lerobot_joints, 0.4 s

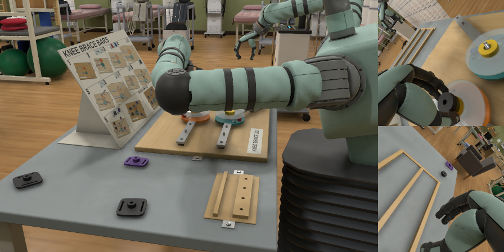R joints 60 125 -53 110 120 -45 24, 493 -480 121, 0 0 -100, 100 0 0, 42, tips 13 12 105, 18 67 105, 3 67 105. L joints 93 54 -61 103 127 -76 -8, 504 33 71, 0 1 -100, 8 100 1, 30, tips 14 -19 105, 20 -62 105, 5 -61 106. Torso joints 118. Base. Camera 72 1031 432, 38 -85 -37, -91 -41 -1
{"right_j1.pos": 59.9, "right_j2.pos": 124.5, "right_j3.pos": -52.8, "right_j4.pos": 110.4, "right_j5.pos": 120.0, "right_j6.pos": -44.9, "right_j7.pos": 23.7, "right_grip.pos": 52, "right_thumb_x.pos": 12.6, "right_thumb_y.pos": 12.1, "right_thumb_z.pos": 104.7, "right_index_x.pos": 17.8, "right_index_y.pos": 66.7, "right_index_z.pos": 105.4, "right_middle_x.pos": 3.2, "right_middle_y.pos": 66.8, "right_middle_z.pos": 105.1, "left_j1.pos": 92.6, "left_j2.pos": 54.2, "left_j3.pos": -61.4, "left_j4.pos": 103.1, "left_j5.pos": 127.0, "left_j6.pos": -75.5, "left_j7.pos": -7.6, "left_grip.pos": 37, "left_thumb_x.pos": 13.7, "left_thumb_y.pos": -18.8, "left_thumb_z.pos": 104.6, "left_index_x.pos": 20.1, "left_index_y.pos": -61.7, "left_index_z.pos": 105.4, "left_middle_x.pos": 4.6, "left_middle_y.pos": -60.8, "left_middle_z.pos": 105.6, "t1.pos": 118.0, "forward.pos": 0.0, "left.pos": 0.0, "turn_left.pos": 0.0}

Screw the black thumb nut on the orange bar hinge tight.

{"right_j1.pos": 60.1, "right_j2.pos": 124.6, "right_j3.pos": -52.7, "right_j4.pos": 110.3, "right_j5.pos": 120.3, "right_j6.pos": -45.0, "right_j7.pos": 23.6, "right_grip.pos": 52, "right_thumb_x.pos": 12.7, "right_thumb_y.pos": 12.4, "right_thumb_z.pos": 104.7, "right_index_x.pos": 18.2, "right_index_y.pos": 66.1, "right_index_z.pos": 105.4, "right_middle_x.pos": 3.3, "right_middle_y.pos": 66.9, "right_middle_z.pos": 105.0, "left_j1.pos": 100.0, "left_j2.pos": 59.4, "left_j3.pos": -70.9, "left_j4.pos": 120.2, "left_j5.pos": 90.9, "left_j6.pos": -69.7, "left_j7.pos": 60.0, "left_grip.pos": 40, "left_thumb_x.pos": 12.6, "left_thumb_y.pos": -16.9, "left_thumb_z.pos": 104.6, "left_index_x.pos": 20.1, "left_index_y.pos": -62.2, "left_index_z.pos": 105.4, "left_middle_x.pos": 4.4, "left_middle_y.pos": -61.3, "left_middle_z.pos": 105.6, "t1.pos": 117.0, "forward.pos": 0.1, "left.pos": 0.0, "turn_left.pos": 0.0}
